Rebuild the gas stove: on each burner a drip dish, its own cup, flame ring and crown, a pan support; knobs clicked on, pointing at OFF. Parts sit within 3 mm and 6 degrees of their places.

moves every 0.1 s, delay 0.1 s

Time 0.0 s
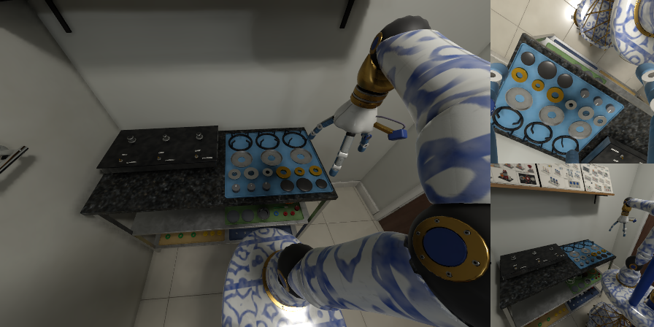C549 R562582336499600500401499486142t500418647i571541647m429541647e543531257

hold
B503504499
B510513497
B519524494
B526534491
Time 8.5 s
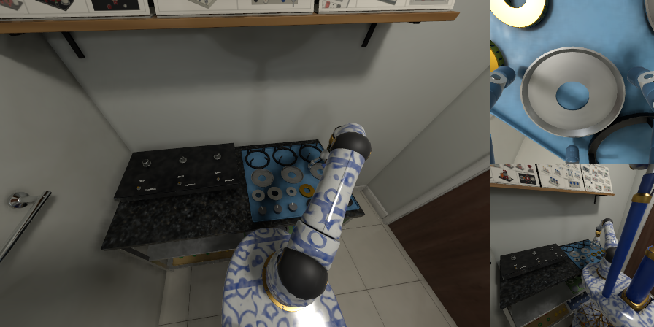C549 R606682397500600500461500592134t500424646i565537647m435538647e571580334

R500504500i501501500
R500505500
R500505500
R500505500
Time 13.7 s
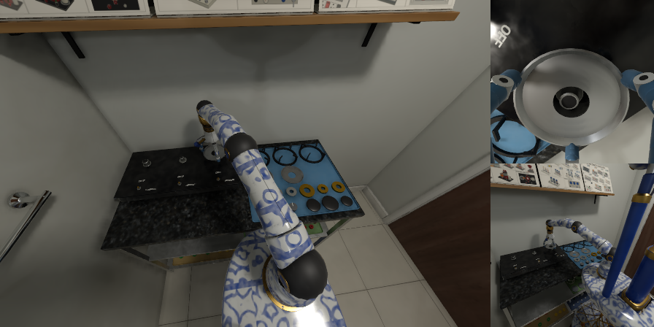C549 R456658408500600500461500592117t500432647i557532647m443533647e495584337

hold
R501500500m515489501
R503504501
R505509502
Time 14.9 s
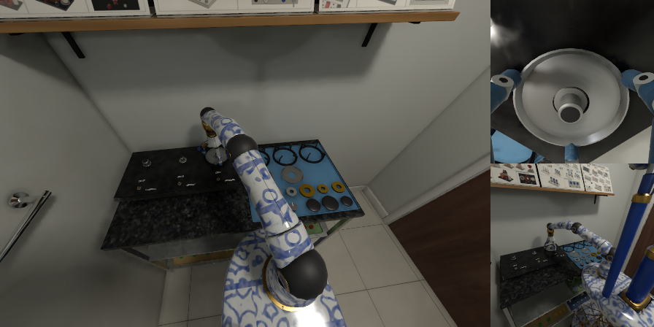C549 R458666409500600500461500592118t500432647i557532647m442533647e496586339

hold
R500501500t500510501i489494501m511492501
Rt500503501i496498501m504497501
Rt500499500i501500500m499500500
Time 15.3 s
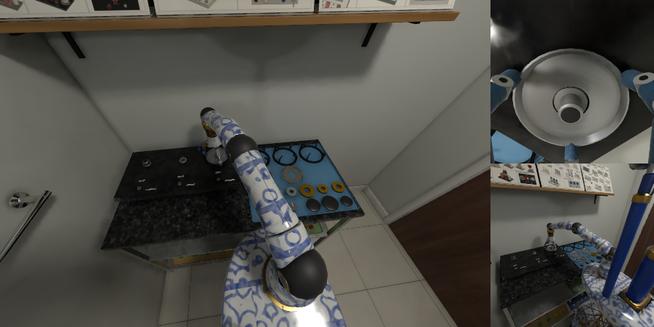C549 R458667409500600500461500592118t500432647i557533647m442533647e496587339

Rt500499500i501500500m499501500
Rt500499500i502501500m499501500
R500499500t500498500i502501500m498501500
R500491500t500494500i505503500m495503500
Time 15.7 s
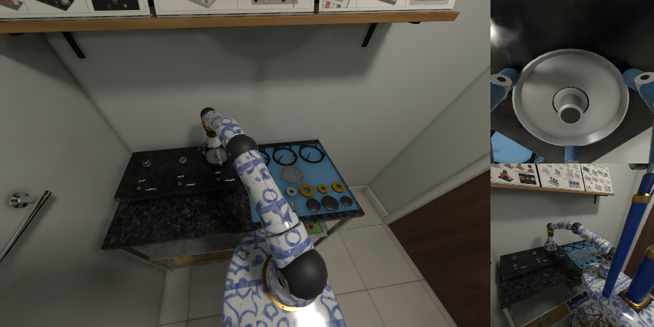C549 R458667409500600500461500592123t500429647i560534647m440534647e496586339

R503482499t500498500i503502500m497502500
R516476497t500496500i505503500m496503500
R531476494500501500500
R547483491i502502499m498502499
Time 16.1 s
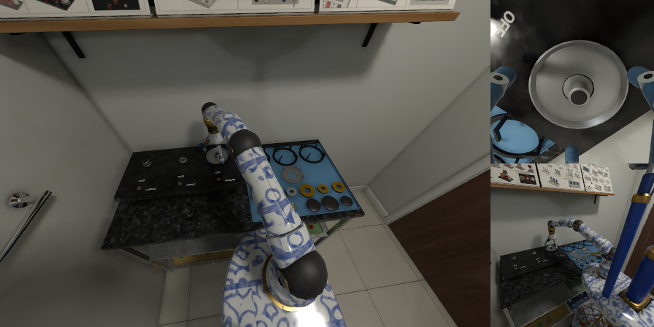C549 R464658408500600501462499592135t500424647i565537647m435537647e500576336

R558493490499502500500
R562501489499503499500
R562505489499503499500
R561506488499503500500
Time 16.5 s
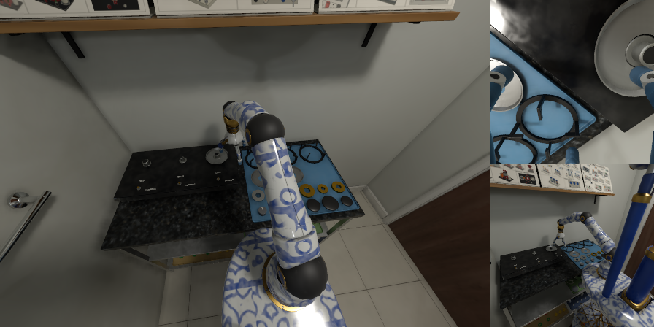C549 R490657404500600501465499594136t500423647i565538646m434538646e514562331

R562506489499503500500
R562506489500503499500
R561507489500503499500
R562507489
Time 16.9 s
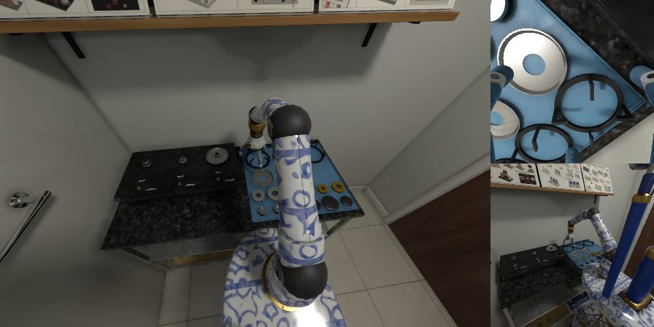C549 R517660399500600501470499595136t500423647i565538646m434538646e526556328

R562507489499503500500
R561508489499503500500
R560511489499503499500
R558517490500503499500
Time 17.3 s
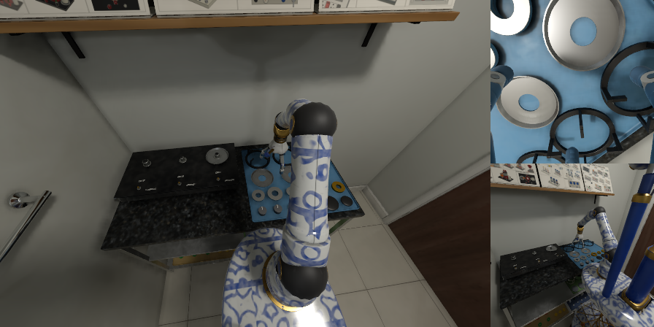C549 R544664395500600500474500596136t500423647i565538646m434538646e538554327

R553523491500503499500
R541528493
R527530495500501500500
R513525498
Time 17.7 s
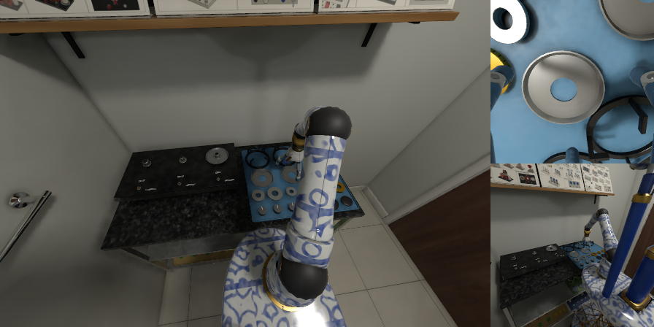C549 R562676392500600500476500597136t500423647i565538646m434538646e547560330

R505518499
R500509500
R500503500
hold
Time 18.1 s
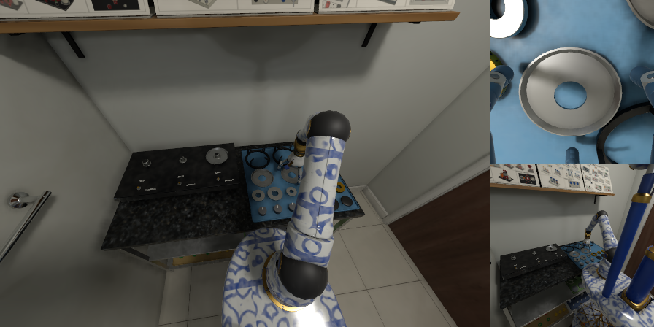C549 R563681392500600500477500597136t500423647i565538646m434538646e548562332

hold
R501502499
R502506498
R501509499
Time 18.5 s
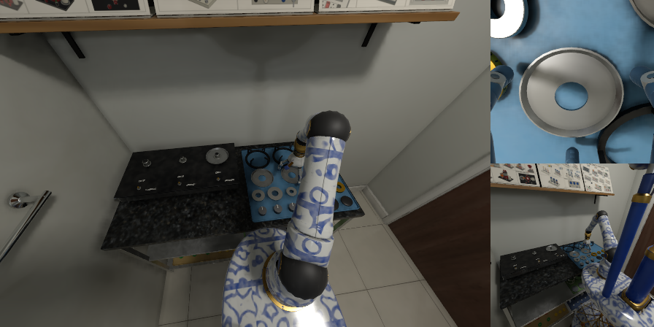C549 R564682391500600500477500597136t500423647i565538646m434538646e549563333

R500510500t500503499i497498500m503498500
R500507500t500509499i492495500m508495500
R500503500t500512499i490494500m510494500
Rt500502501i497498501m503498501
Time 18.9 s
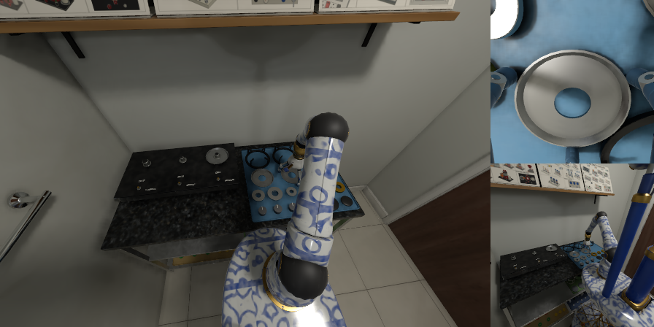C549 R564685391500600500477500597121t500431646i559534646m441534646e549565334

Rt500504502i492495502m508496502
Rt500510502i485491502m515492502
Rt500514502i481489502m519489502
Rt500512501m517490501
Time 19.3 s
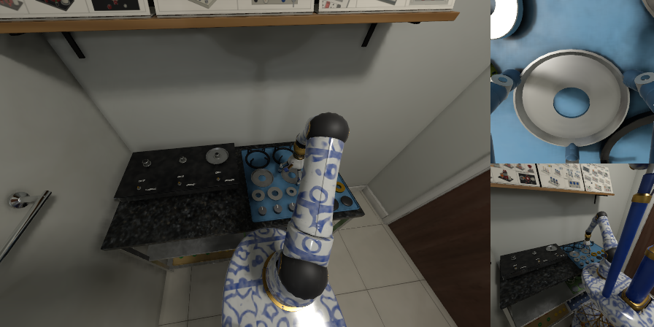C549 R564685391500600501477499597118t500433648i558533647m443533647e549565334

R500499500i481490501
R500492500t500512501
R498482500
R491470501
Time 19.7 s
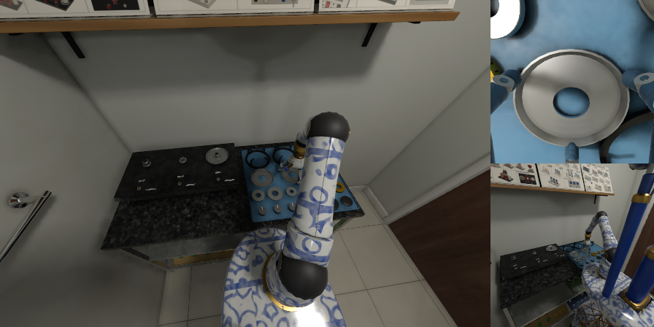C549 R564681391500600500477500597117t500432648i557533647m443532647e548562332

R481462504
R469463506
R461468508
R456473509
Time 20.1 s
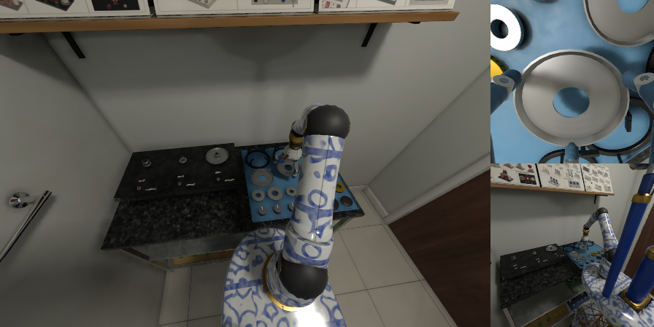C549 R551666393500600501477499597117t500432648i557533647m443532647e541555327

R454477509500501500500
R457482508
R462484508
R472488506
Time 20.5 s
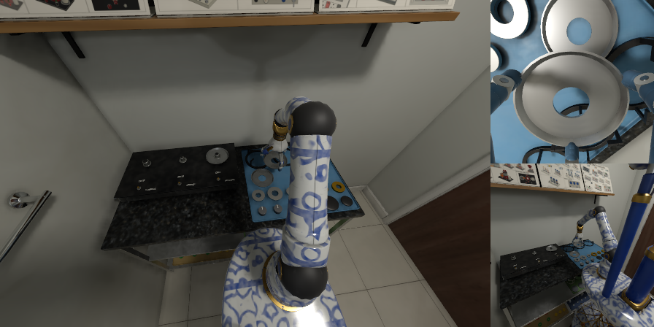C549 R533657397501600500477500597117t500432648i557533647m443532647e532553326

R482492504i483490501m517491501
R491496501
hold
hold
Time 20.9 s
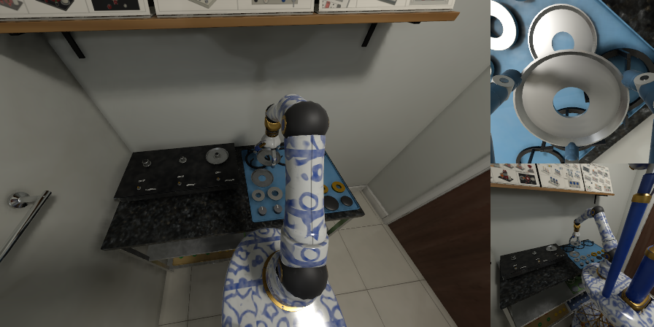C549 R528655398500600500477500597117t500432648i558533647m443532647e530553326

hold
B500502500
B500508500
B500517500
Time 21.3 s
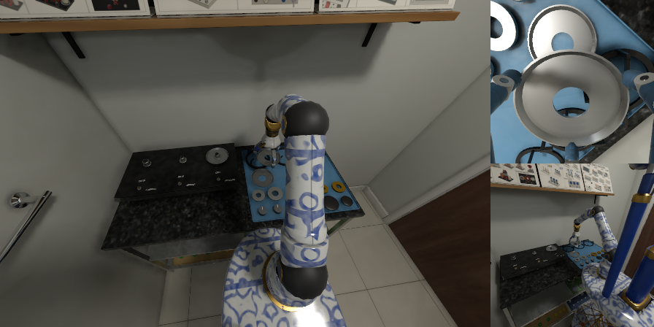C549 R528656398500600500477500597117t500432648i558533647m443532647e530553326

B501526500
B501533500
B501540500
B501546500
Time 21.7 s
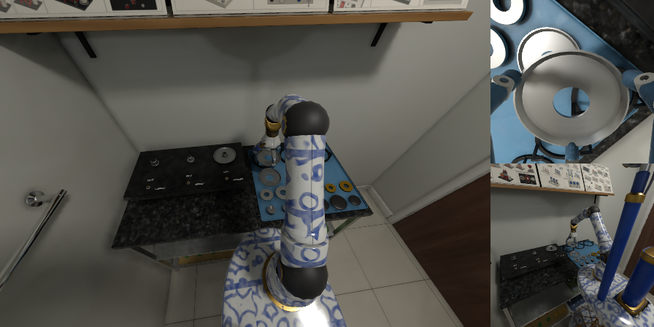C549 R528656398500600500477500597117t500432648i558533647m443532647e530553325

B501550500
B500552500
B500552500
B501551501
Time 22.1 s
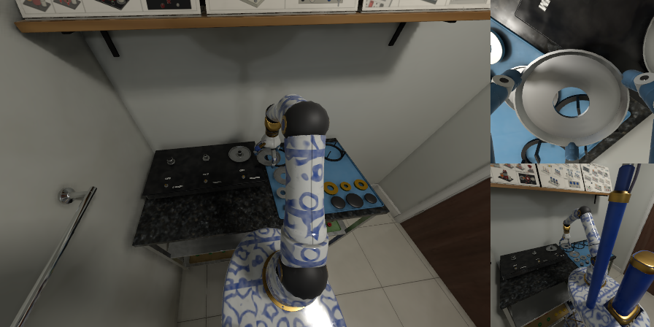C549 R528655398500600500477500597117t500432648i558533647m443532647e530553326

B501549501
R500500501 B501545500
B501539500
B501532500
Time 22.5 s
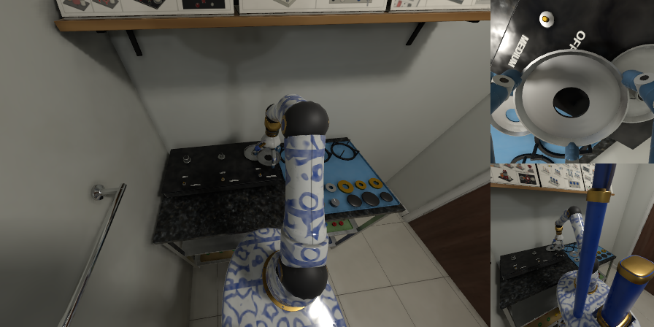C549 R528655398500600500477500597117t500432648i558533647m443532647e531553326

B500524500
Ri483489501m517492501 B500515500
B500507500
hold
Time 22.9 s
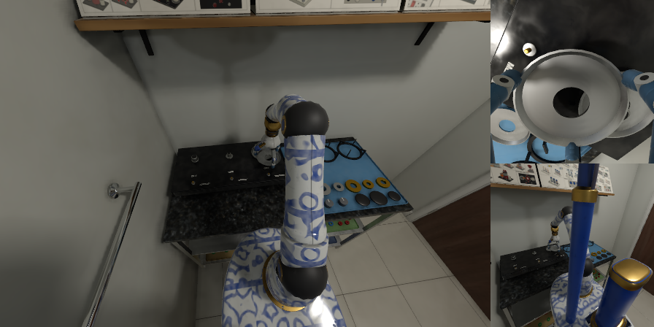C549 R528655398500600500477500597117t500432648i558532647m443533647e530553326

hold
hold
R491499502
R480498504
